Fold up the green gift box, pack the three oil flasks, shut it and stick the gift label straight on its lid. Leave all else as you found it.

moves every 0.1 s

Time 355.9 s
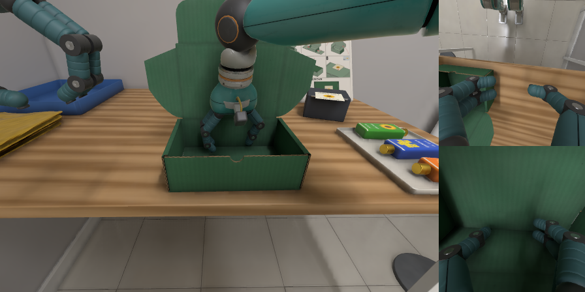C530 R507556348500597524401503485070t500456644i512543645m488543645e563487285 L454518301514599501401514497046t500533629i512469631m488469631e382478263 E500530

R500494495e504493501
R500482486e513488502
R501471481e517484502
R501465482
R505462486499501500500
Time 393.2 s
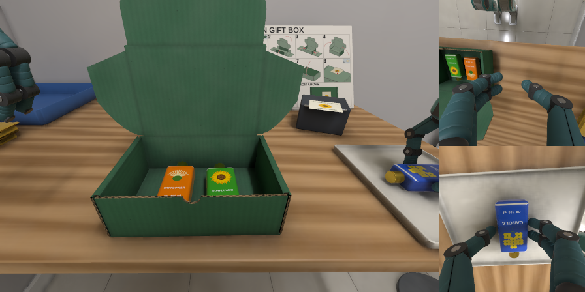C530 R592554317500600500499500400051t500465646i512534647m488534647e625475252 L438518299514599500401514499031t500525645i512477646m488476646e373475252 E500530

Rt500505500i500495500m500495500
Rt500502500i500498500m500498500
Rt500508498i500494499m500494499
Rt500514496i500490497m500490497
Rt500516495i500487497m500487497
R500498500t500517496i500486497m500486497
R500494500
R500485500
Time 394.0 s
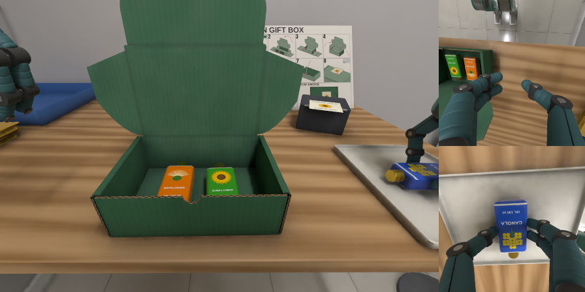C530 R592553316500600500499500400045t500469645i512531646m488531646e625475252 L438518299514599500401514499031t500525645i512477646m488476646e373475252 E500530

R500473500
R488469499500507500500
R466475497500517500500
R450482495500525500500e487496517
R444485493499528500500e483497521
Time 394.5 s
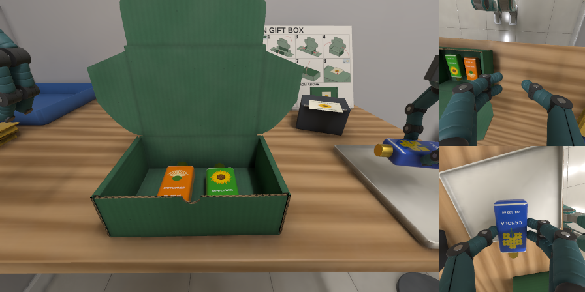C530 R579540316500600501476501403045t500469645i512531646m488531646e623471255 L438518299514599500401514499031t500525645i512477646m488476646e373475252 E500530

R442485491499529501500
R440487489499529501500
R440487489500529500500
R440488489500529500500
R441490490499529501500
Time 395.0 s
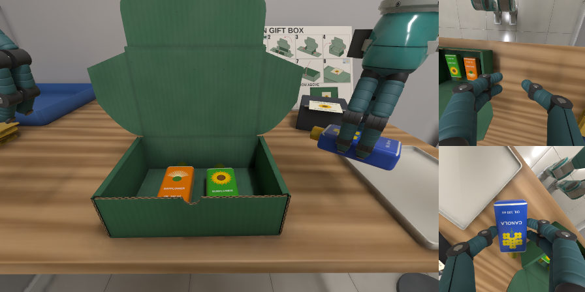C530 R547533310500600501430501429045t500469645i512531646m488531646e610472269 L438519299514599500401514499031t500525645i512477646m488476646e373475252 E500530

R442492491499528501500
R445494493499527500500e460500525
R447495496500526500500
R450497499500524500500
R454499501500522500500
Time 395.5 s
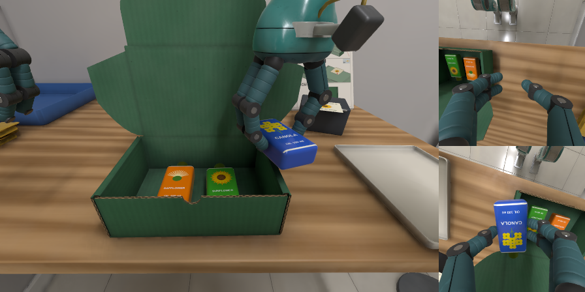C530 R517530307500600500404500471045t500469645i512531646m488531646e587473282 L438518299514599500401514499031t500525645i512477646m488476646e373475252 E500530

R460500503500520501500
R467501505500517501500
R477501505500511500500
R488500503500506500500
R495500502
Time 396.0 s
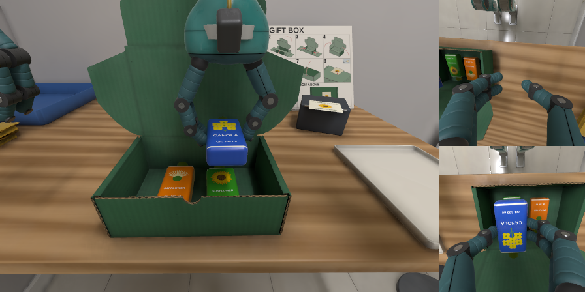C531 R501530309500600500400500497045t500469645i512531646m488531646e572474286 L438518299514599500401514499031t500525645i512477646m488476646e373475252 E500530

hold
hold
hold
R500510500
R500522501500501500500
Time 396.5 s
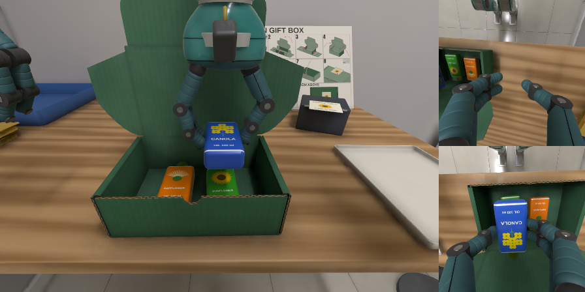C530 R501533310500600500400500497045t500469645i512531646m488531646e572475286 L438518299514599500401514499031t500525645i512477646m488476646e373475252 E500530

R500529501
R500529501
R500524500
R500517500
R499511500
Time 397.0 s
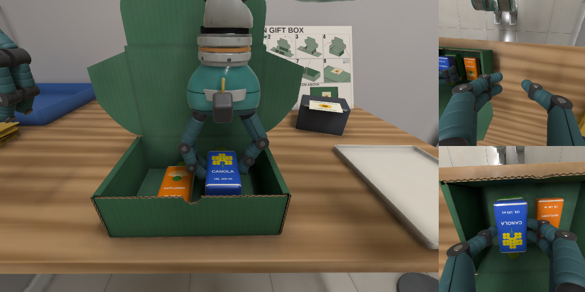C530 R501546310500600500400500498045t500469645i512531646m488531646e571483285 L438518299514599500401514499031t500525645i512477646m488476646e373475252 E500530

R499507500
hold
R501501499
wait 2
Rt500513497i500490498m500490498
Rt500504499i500497499m500497499
Rt500499500i500501500m500501500
R500501500t500498500i500502500m500502500
Rt500497500i500503500m500503500
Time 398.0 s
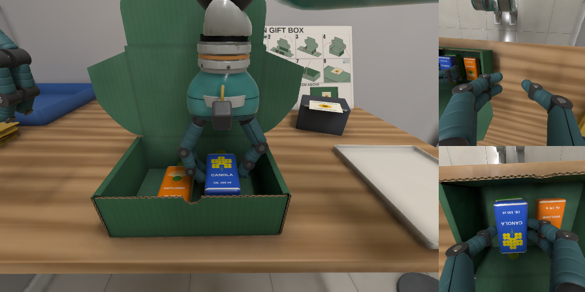C530 R501547310500600500400500498048t500467645i512533646m488533646e571484285 L438519299514599500401514499031t500525645i512477646m488476646e373475252 E500530

R500501500t500496500i500504500m500504500
Rt500495500i500504500m500504500
hold
R500499500t500498500m500501500
R500494500e501493501
